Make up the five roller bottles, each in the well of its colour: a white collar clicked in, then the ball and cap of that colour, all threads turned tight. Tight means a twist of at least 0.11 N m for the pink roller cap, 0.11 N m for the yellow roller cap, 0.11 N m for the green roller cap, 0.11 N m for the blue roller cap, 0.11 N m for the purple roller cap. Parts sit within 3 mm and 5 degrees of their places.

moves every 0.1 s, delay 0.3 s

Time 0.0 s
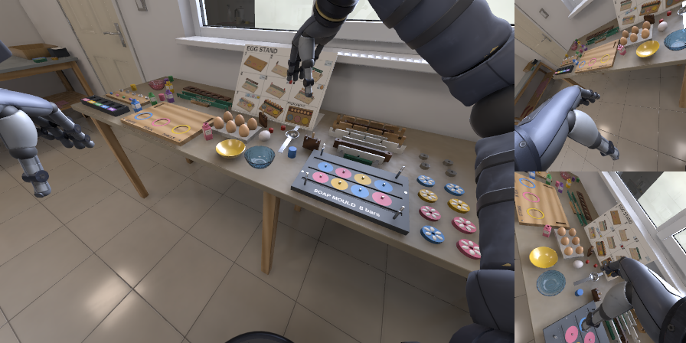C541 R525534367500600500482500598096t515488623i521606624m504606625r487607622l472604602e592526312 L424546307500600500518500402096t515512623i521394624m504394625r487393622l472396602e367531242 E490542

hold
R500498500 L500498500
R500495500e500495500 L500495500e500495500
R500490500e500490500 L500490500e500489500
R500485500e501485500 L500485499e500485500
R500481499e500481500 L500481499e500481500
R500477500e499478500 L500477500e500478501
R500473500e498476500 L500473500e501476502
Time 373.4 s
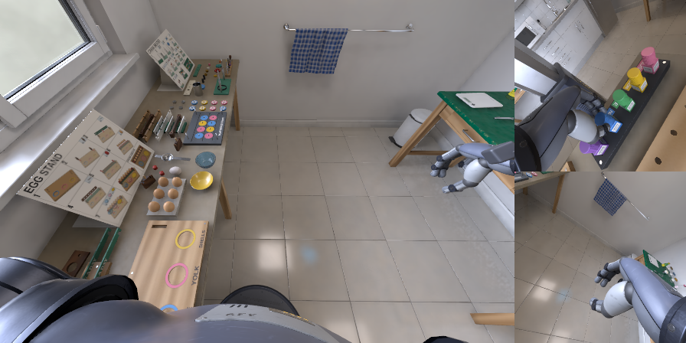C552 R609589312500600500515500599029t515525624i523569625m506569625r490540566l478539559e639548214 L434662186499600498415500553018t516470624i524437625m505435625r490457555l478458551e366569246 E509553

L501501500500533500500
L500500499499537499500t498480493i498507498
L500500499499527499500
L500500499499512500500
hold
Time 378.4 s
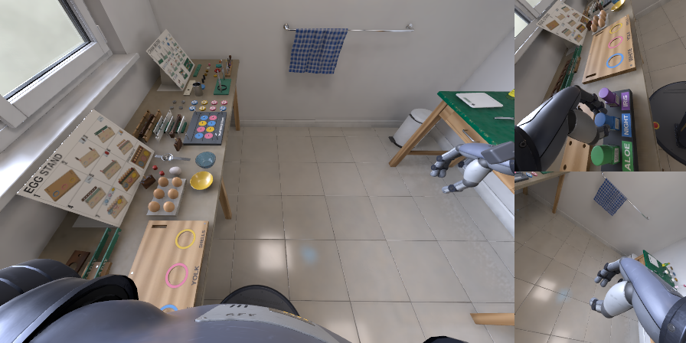C552 R609589312500600500515500599029t515525624i523569625m506569625r490540566l478539559e638548215 L434662186501600500534500406020t516471624i524438626m507435626r491460563l479461557e382585205 E509553

L500500500500554500500t500482495i498509497m500510496r500500497l500500498
L501500500500554499500t500480494i498509497m500511496l500500498
L501500501500554499500t500479493i498509497m500511495r499499497l500499498
L500500501500554499500l500499498
L500500501499554499500l500499498
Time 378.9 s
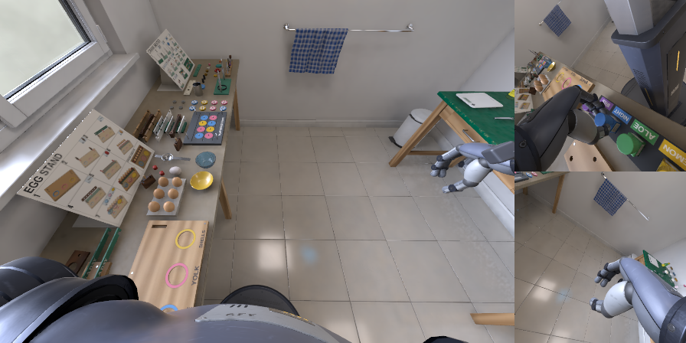C552 R609589312500600500515500599029t515525624i523569625m506569625r490540566l478539559e639548214 L434662186501600499438500422018t516471624i524439625m506436626r491460559l479460554e372580224 E509553

L501500501499552499500
L501500501500543499500t499480493r500499499l500499499
L501500501500534499500
L501501501499531500500
L501501501499529500500r500499499e500500512
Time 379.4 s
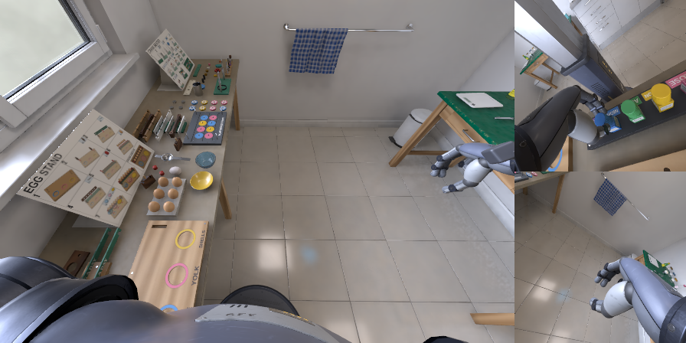C553 R609589312500600500515500599029t515525624i523569625m506569625r490540566l478539559e639548214 L434662186499600498400500506018t516470624i524439625m506436625r490459557l478459552e366571241 E509553

L501500501500526499500
L502500501500524499500
L502501501500524500500
L501501500500525500500
L501501500500530500500
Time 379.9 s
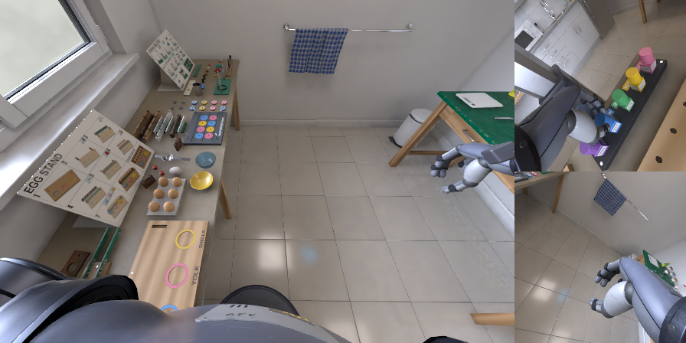C552 R609589312500600500515500599029t515525624i523569625m506569625r490540566l478539559e639548214 L434662186499600498417500556018t516470624i524439625m506436625r490458556l478458551e366571247 E509553

L501501500500535500500
L500500500499534500500t498480493r500499500
L500500500499521500500
hold
hold
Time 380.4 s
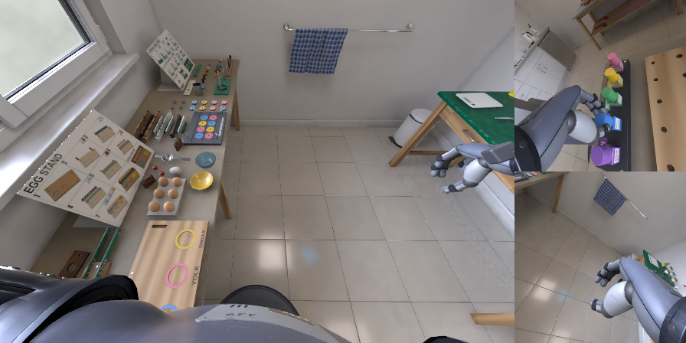C552 R609589312500600500515500599029t515525624i523569625m506569625r490540566l478539559e639548214 L434662186498600499460500591018t516470624i524439625m506436625r490458556l478458551e371582254 E509553

L501500499500501500500t498482495i499508498
Lt498480493i498509497m500512495
hold
Lt499485496i499506498m500508497
Lt500496499i500502499m500502499
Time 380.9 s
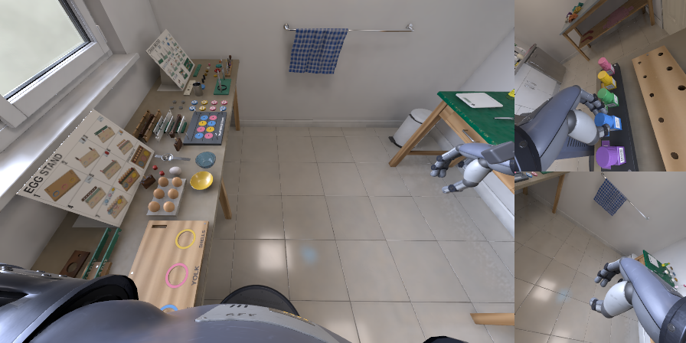C552 R610589312500600500515500599029t515525624i523569625m506569625r490540566l478539559e639548214 L434662186498600499466501594018t515471624i524439625m506436625r490457556l478458551e372584255 E509553

L501499500t501501500i500499500m500499500
L501498500t500502500i500497500m500498500
L500498500500496500500t500503500i500497500m499497500
L500499500500482500500t500504500i500495500m499496500
L500499500500468501500t500505500i500492500m500496500r500500503l500500503
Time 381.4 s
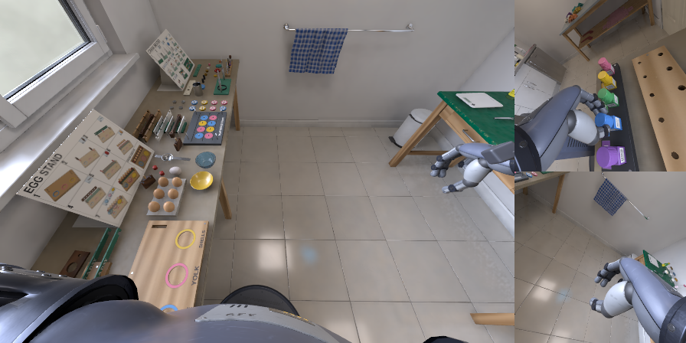C552 R609589312500600500515500599029t515525624i523569625m506569625r490540566l478539559e639548214 L434661186498600499466501594022t516473624i524437625m507434626r490457556l478458551e372584255 E509553

L499499500500465500500t500503500i499494500r500501504l501502505
L499500500500470500500r500504505l500501503
L499500500500474500500r500502505l501502505
L499500500500475500500r500500504
L499500499500476500500t500499500r500499503
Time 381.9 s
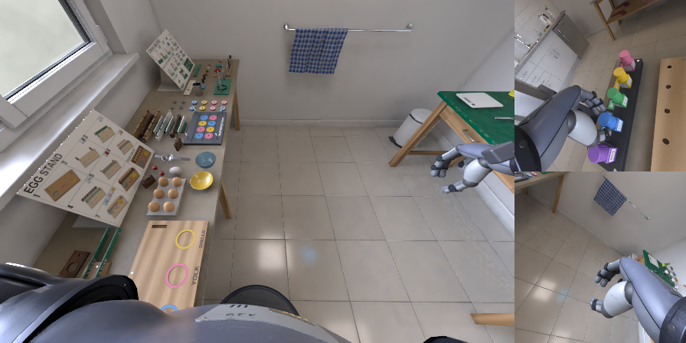C552 R609589312500600500515500599029t515525624i523569625m506569625r490540566l478539559e639548214 L434661187498600498426500567033t515478624i524429625m506429626r490458560l478460555e367572249 E509553

L500500500501475500500r500500502l500500502
L501500500501472500500
L501500500500471499500r500501501
L501500500500470499500r500500501
L501500500500462500500
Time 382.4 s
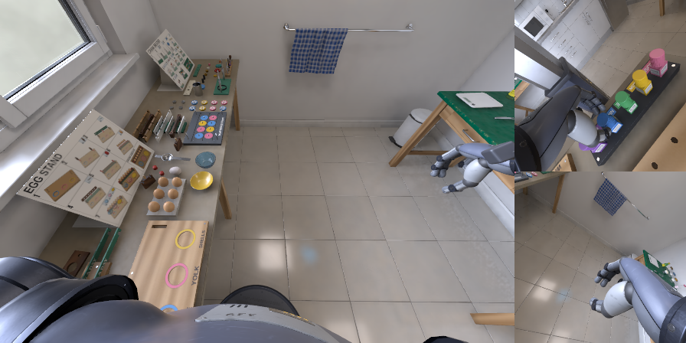C552 R609589312500600500515500599029t515525624i523569625m506569625r490540566l478539559e639548214 L434661186499600498403499525033t516477624i523429625m506429626r490459565l479461559e365568243 E509553

L501500500500451500500
L500500499500446500500
L500500499500446500500
L500500500500446501500
L500501500500445502500
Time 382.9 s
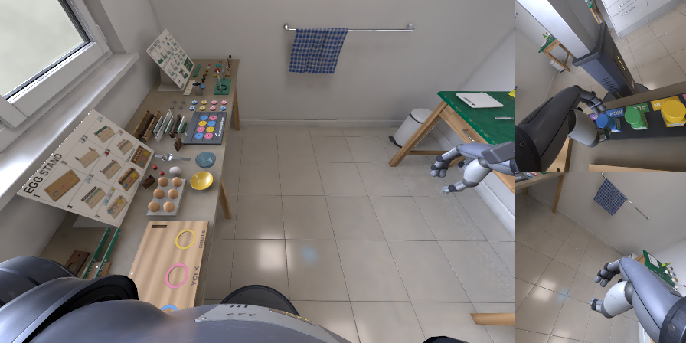C552 R609589312500600500515500599029t515525624i523569625m506569625r490540566l478539559e639548214 L434661186502600498414500449033t516477624i523429625m506429626r490460566l479461560e368575231 E509553

L500501499500445501500e521516461
L500501499500445501500
L500502500499446501500
L499502499499448501500
L499502499499466501500
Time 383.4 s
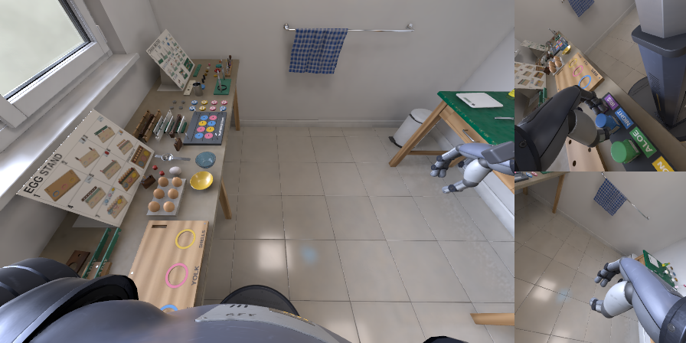C552 R609589312500600500515500599029t515525624i523569625m506569625r490540566l478539559e639548214 L434661186503600500500500400033t516477624i523429625m506429626r490459566l479461560e378582210 E509553

L500501500499487501500
L500501501500498501500
hold
Lt499497500i500503500m500504499
Lt499496500i500504500m500506499
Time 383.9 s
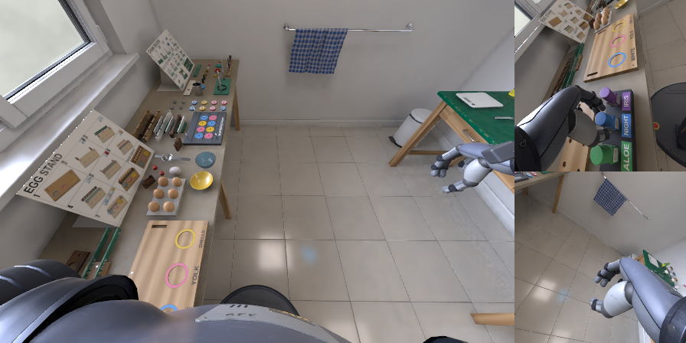C552 R609589312500600500515500599029t515525624i523569625m506569625r490540566l478539559e639548214 L434662186502600501549500413033t516477624i523429625m506429626r490459566l479461560e384583201 E509553

Lt500496500i500504500
Lt500496500i500505500m500505500
Lt500496500i500504500m500499500
Lt500501500i500505500
Li500505500
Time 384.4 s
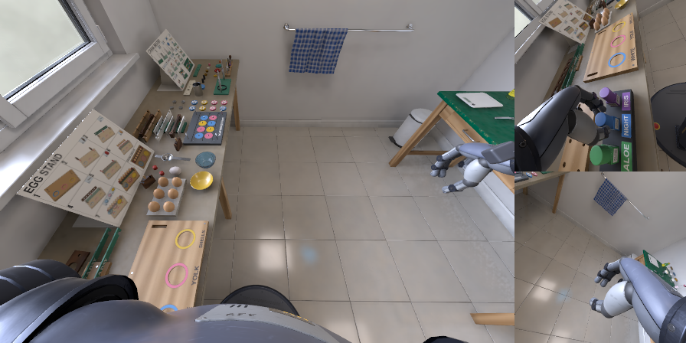C552 R609589312500600500515500599029t515525624i523569625m506569625r490540566l478539559e639548214 L434662186502600501549500413024t515473624i523434625m506434625r490459566l479461560e384583201 E509553

Lt501490498i499504499m500506499r500500499l500500499
Lt502479494i499507497m499510497r500500497l500500497
Lt502483496i499504498m499508498l501500497
L500500500500503500500t501483495i499507498m500508497r500500497
L500500500500521500500t502481494i499509497m500510496r500500497l501499498
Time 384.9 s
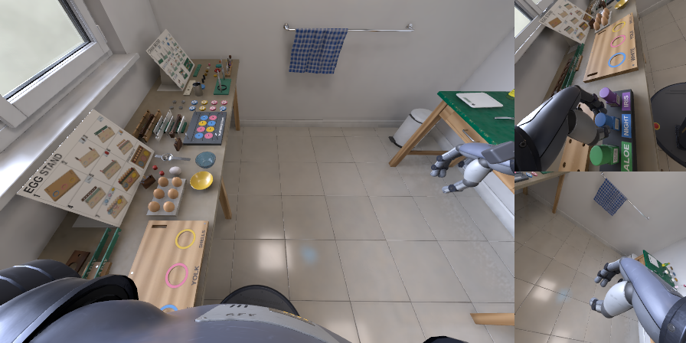C552 R609589312500600500515500599029t515525624i523569625m506569625r490540566l478539559e639548214 L434662186502600501549500413020t515471624i523437625m506435625r490459565l478460559e384583201 E509553

L500500500500542500500t502480493i499510497l501500498
L500500501500552499500t502478492i498512496m499512495r500500497l500500498
L500500501500554499500t501477492i498512496r500500497l500500498
L500500501500554499500t501474490i498514495m500514494l500500498
L500500500500554500500t502471489i498515495m500515494r500499497l500499498
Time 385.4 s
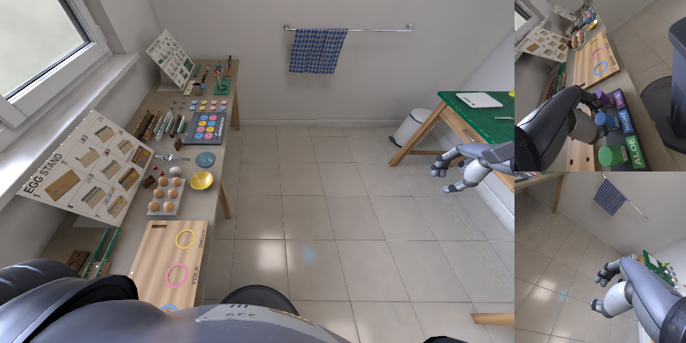C552 R609589312500600500515500599029t515525624i523569625m506569625r490540566l478539559e639548215 L434662186502600500498500400019t516470624i524437625m506435625r491460560l479460555e378582210 E509553

L501500501500554500500l500499498
L501500501500554499500t502471488
L500500501499554499500r499499499l500499499
L500500501499553499500
L501500501500544499500
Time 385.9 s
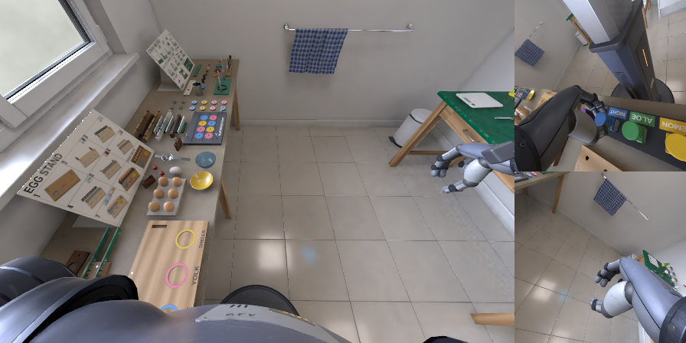C552 R609589312500600500515500599029t515525624i523569625m506569625r490540566l478539559e639548214 L434662186500600498413499450018t516470624i524438625m506436625r491459557l479459552e368575231 E509553

L502500501500534499500r500498499
L501501501499530500500
L501501501500529500500e500501513
L501500501500526499500
L501500501500524499500
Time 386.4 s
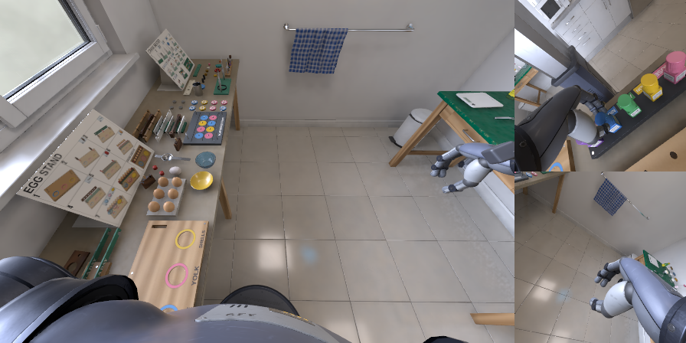C552 R609589312500600500515500599029t515525624i523569625m506569625r490540566l478539559e639548214 L434662186499600498404499527018t516470624i524437625m506436625r490457556l478458551e365569242 E509553

L501501500500524499500
L502501500500524500500
L501501500500527500500
L500501500500533500500
L500500500500537500500
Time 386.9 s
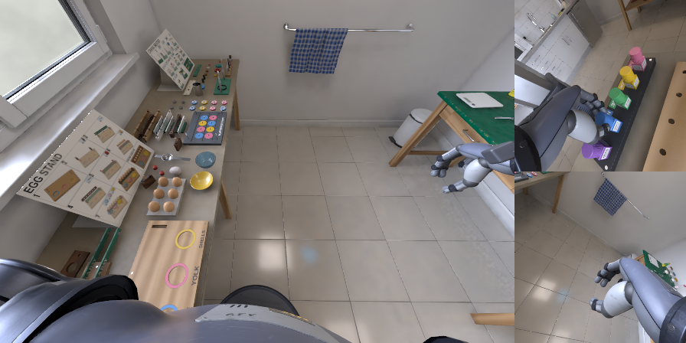C552 R609589312500600500515500599029t515525624i523569625m506569625r490540566l478539559e639548214 L434662186499600499426500567018t516469624i524437625m506435625r490457556l478458551e367573248 E509553

L500500499499528500500t501472489i497515494
L500500499499512500500
hold
hold
Lt500481494i498510497m500510496
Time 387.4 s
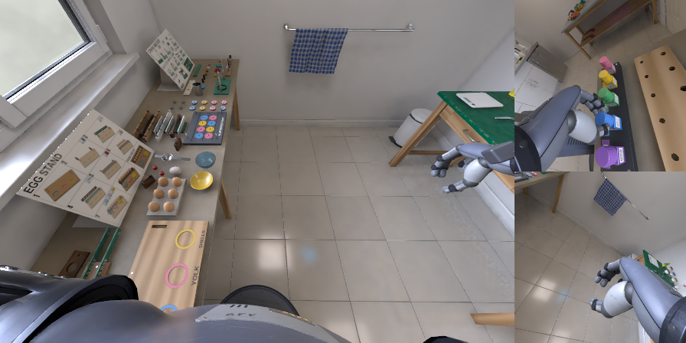C553 R609589312500600500515500599029t515525624i523569625m506569625r490540566l478539559e639548214 L434662186499600499466501594018t516469624i524437625m506435625r490457556l478458551e371584254 E509553

L500499500t500495499i500502499m500503499
L500498500t500501500i500499500m500499500
L500498500500497500500t500502500i500497500m500497500
L500499500500483500500t500503500i500497500m500497500
L500500500500468500500t500505500i500495500m500495500r500501501l500500501
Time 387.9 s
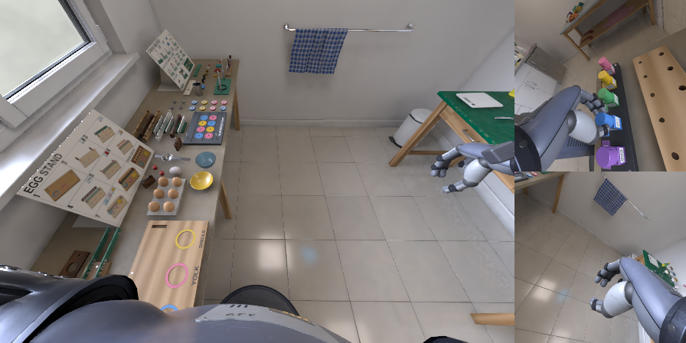C552 R609589312500600500515500599029t515525624i523569625m506569625r490540566l478539559e639548214 L434662186498600499466501594021t515471624i524436625m506434626r490457556l478458551e371584254 E509553

L499500500500466500500t500505500i500494500m500497500r500502504l501502503
L499500500500471500500i500496500r500501503l501503504
L500500500500474500500t500501500r500502506l500501503
L500500500500475500500r500501504l501502503
L499500500500475500500r500500504l500500502
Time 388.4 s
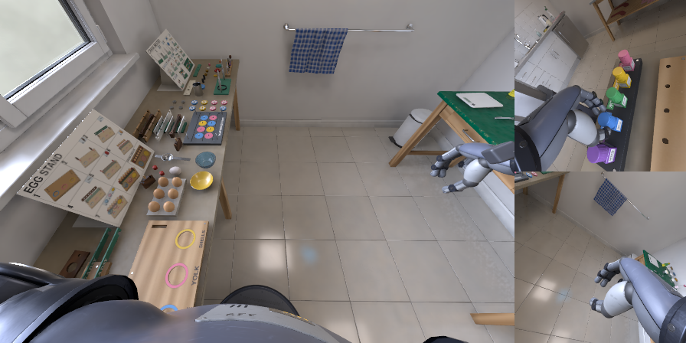C552 R609589312500600500515500599029t515525624i523569625m506569625r490540566l478539559e639548214 L434662187499600498426500567032t515477624i524429625m506430626r490458559l479460554e367572249 E509553

L500501500500475500500r500500503
L501502500500476500500l500500502
L501501500501478500500r500500502
L501500500501487499500r500500502
Ll500500501
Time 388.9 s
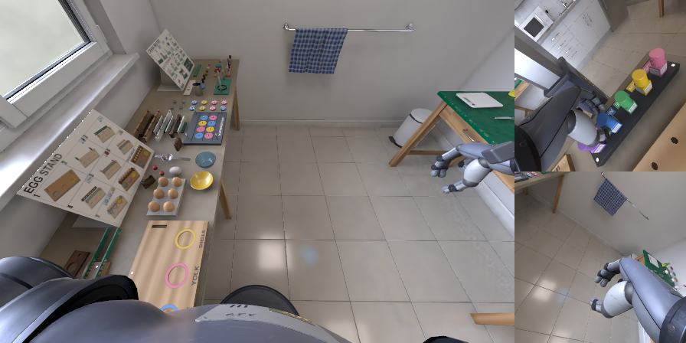C552 R609589312500600500515500599029t515525624i523569625m506569625r490540566l478539559e639548214 L434662186499600497404500527033t515477624i524429625m506430626r490459564l478461557e365568242 E509553

L500500500500499500500
Ll500499501
L500500500
Lt500495500i499504500m501506500
hold
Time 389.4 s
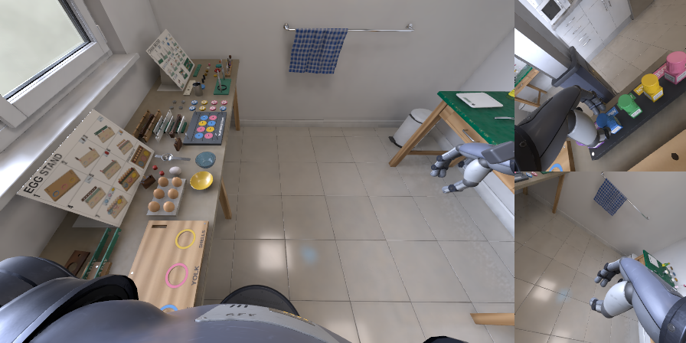C552 R609589312500600500515500599029t515525624i523569625m506569625r490540566l478539559e639548214 L434662186500600498401500516033t515477624i524429625m506430626r490459566l478461559e365568241 E509553

Lt500495500i500504500m500506500
Lt500496500i500504500m500506500
Lt500501500i500504500m500501499
Li500504500
Li500505500m500500499
Li500505500
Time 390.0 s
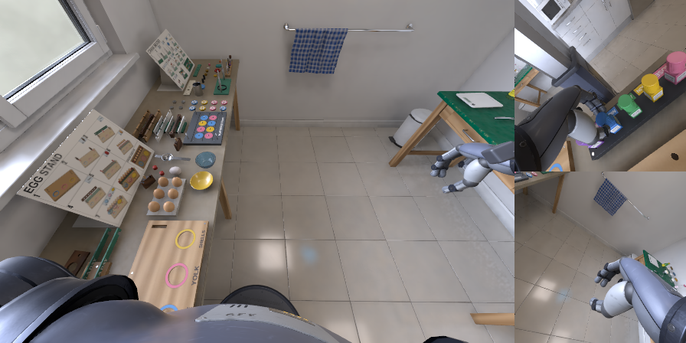C552 R609589312500600500515500599029t515525624i523569625m506569625r490540566l478539559e639548214 L434662186500600498401500516023t515473625i524435625m506436626r490459566l478461559e365568241 E509553

Lt501490498i499502499m500503499r500500499
Lt502480495i499505498m499507498r500500497l501500498
Lt502474492i498508496m499510496
Lt502478493i498511496r500500497l501500497
L500500500500503500500i498512496m500511496r500500497
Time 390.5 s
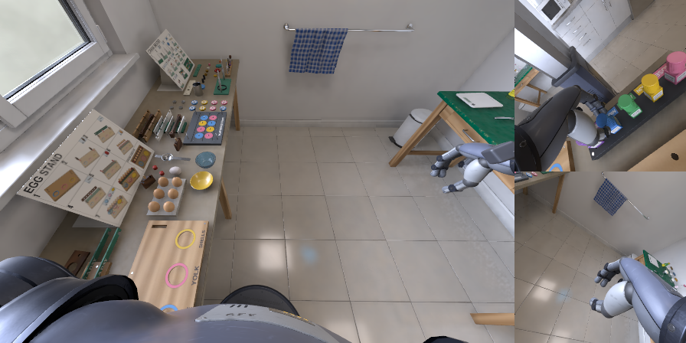C552 R609589312500600500515500599029t515525624i523569625m506569625r490540566l478539559e639548214 L434662186500600498401500516021t515474624i524438626m507437625r490459566l478461559e365568241 E509553

L500500500500511500500l500500498
L500500500500519500500r500500497l500500498
L500500500500523500500
L500500501500523500500t501479493r500500497l500499498
L501500500500523500500
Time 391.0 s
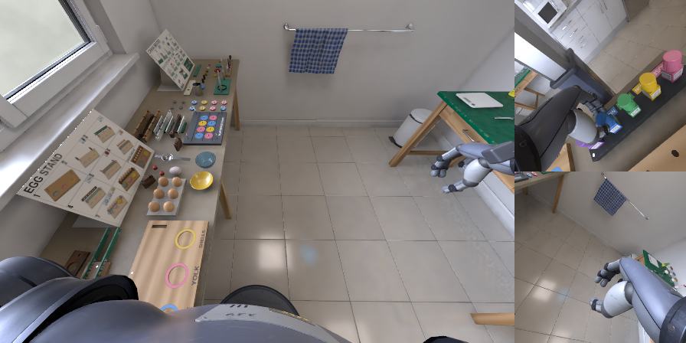C552 R609589312500600500515500599029t515525624i523569625m506569625r490540566l478539559e639548214 L434662186500600498404500527019t516471624i523437625m506437625r490459561l479460556e365568242 E509553

L501500500500523500500r499499497l500499498
L500500500500524500500t501476492i498513496m499511495l500499498
L500500500500526500500t501473490i498515495m499513494
L500500499500532500500t501470488i498516494m499514493r500499499l500499498e509525515
L500500499499537500500
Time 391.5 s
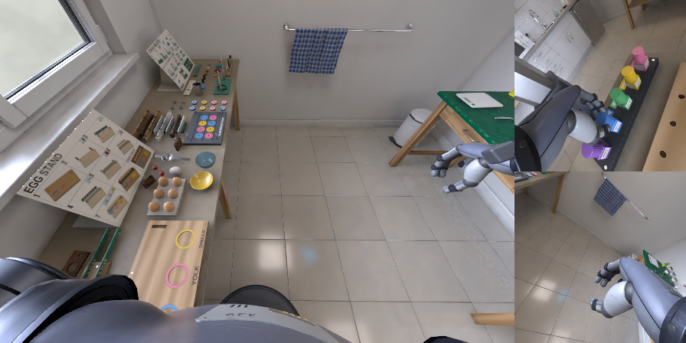C552 R609589312500600500515500599029t515525624i523569625m506569625r490540566l478539559e639548214 L434662187499600499424500565019t516471624i524437625m506438625r490459558l479459553e366572247 E509553

L499500500499527500500r500498499
hold
L499500499500502500500t502473490i497514495m500513494
Lt501479493i498511496m501510496
L500500500t501483495i498509497m500508497
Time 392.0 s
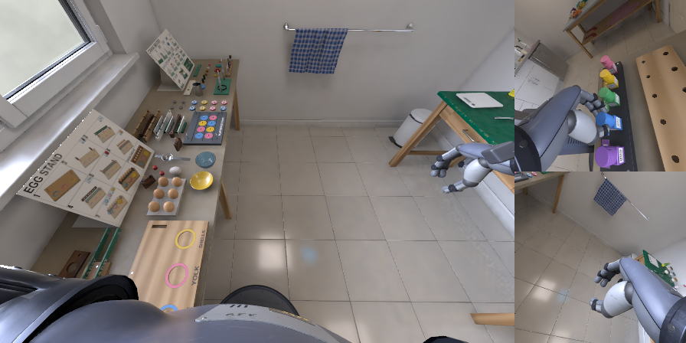C553 R609589312500600500515500599029t515525624i523569625m506569625r490540566l478539559e639548214 L434662186499600499465501594018t515471624i524438625m505438625r490457556l478458551e371583252 E509553

Lt500493498i499503499m500503499
L501499500t500500499i500499500m499500500
L500498500t500501500i500498500m500498500
L500498500500498500500t500502500i501497500m500497500
L500498500500486501500t500503500i500496500m500496500
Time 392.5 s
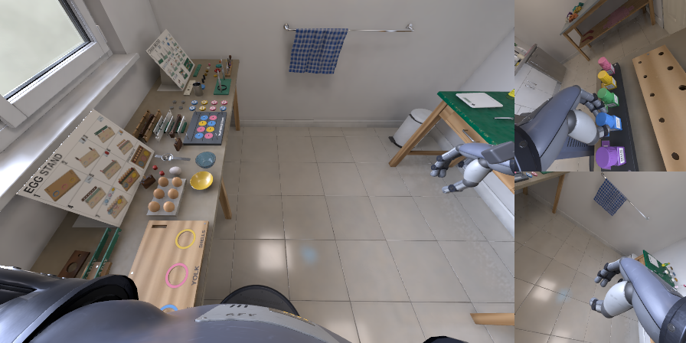C552 R609589312500600500515500599029t515525624i523569625m506569625r490540566l478539559e639548214 L434662186499600499466501594020t515472624i524437625m505437625r490457556l478458550e371583252 E509553

L500499500500471501500t500504500i500494500m500494500r500501502l500501501
L500500500500465500500r500502506l501502505
L499499500500469499500m501497500r500502504l500502504
L499499500500474500500r500501507l501501506
L500500500500476500500r500501505
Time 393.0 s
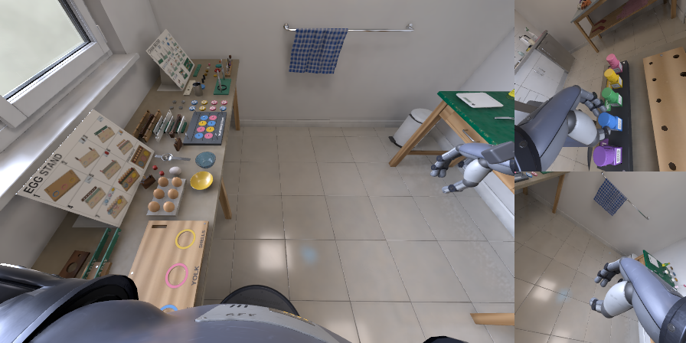C552 R609589312500600500515500599029t515525624i523569625m506569625r490540566l478539559e639548214 L434662186498600498440500580030t515477624i524431625m505431625r490457557l478459551e367574249 E509553

L500500500500477500500t500499500i499500500r500501505l501501504
L500500499500477500500r500500502l500500502
L500501500501475500500r500500501
L501500500501473500500l500500501
L501500500500473499500
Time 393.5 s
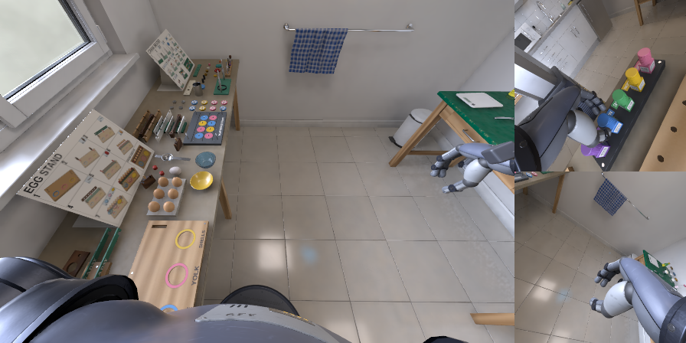C552 R609589312500600500515500599029t515525624i523569625m506569625r490540566l478539559e639548214 L434661186499600497410500543033t515477624i524429625m506430625r490460565l479461558e365567243 E509553

L501500500500470499500
L501500500500459500500
L500500500500450500500
L500501499500446500500
L500502499500452501500e512518468
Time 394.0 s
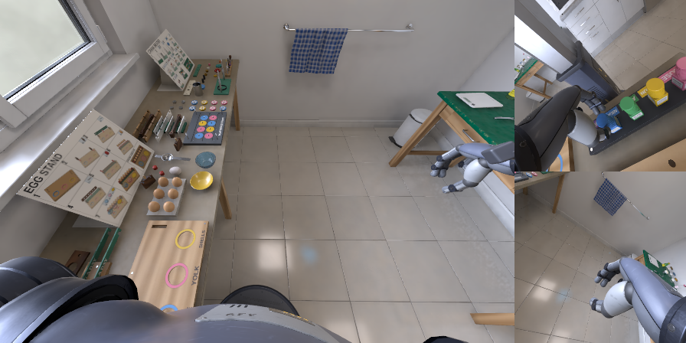C552 R609589312500600500515500599029t515525624i523569625m506569625r490540566l478539559e639548214 L434662186500600498400500490032t515477624i523429625m506430625r490460566l479461560e366570235 E509553

L500501499500473501500
hold
hold
hold
Lt500495500i500504500m500505500
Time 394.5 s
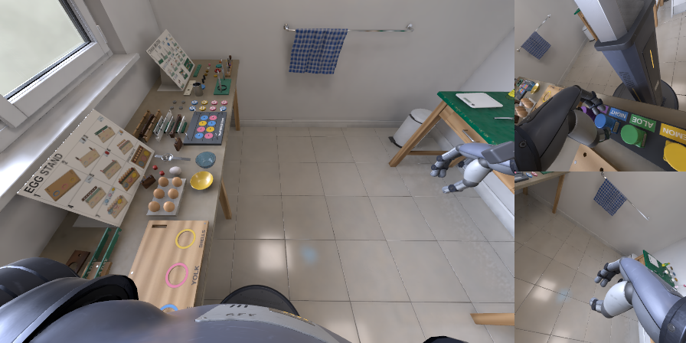C552 R609589312500600500515500599029t515525624i523569625m506569625r490540566l478539559e639548215 L434662186502600498433500426032t515477624i523429625m506430625r490460566l479461560e370576223 E509553

hold
Li500504500m500505500
Lt500496500i500504500m500505500
Lt500501500i500504500m500501500
Li500504500
